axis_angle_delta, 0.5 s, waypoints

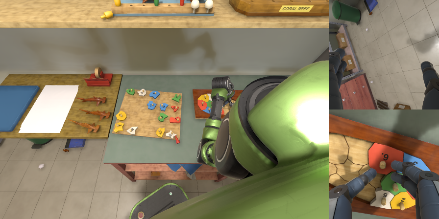R 366 -620 55, 0 0 -100, 23 97 0, 24, tips 0 -22 145, 12 20 147, -12 19 146. L 189 525 2, 59 14 -80, -72 -36 -60, 126, tips 0 75 145, 12 -74 147, -12 -74 147. Base. Head -32 56. Camera 92 -38 819, 47 -30 -83, -53 -85 0

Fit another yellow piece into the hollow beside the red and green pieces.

right position: 7.1 18.3 3.6; rotation: 0.00 0.00 1.00 22.9; gripper: 2.7; thumb: 0.0 -0.1 0.0; index: 0.0 0.0 0.0; middle: 0.0 0.3 0.0
left position: 0.0 0.0 0.0
base: 0.0 0.0 0.0
